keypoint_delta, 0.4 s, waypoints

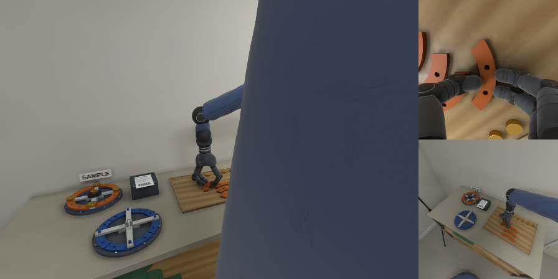R -9 479 876, 8 100 -4, -88 9 47, 19, tips 0 -22 158, 15 19 159, -15 19 159. Base. Camera 491, 0 26 97, 100 1 0

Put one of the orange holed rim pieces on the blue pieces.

R500491500486501507512498493t500507496i500494498m500494498 B500500500
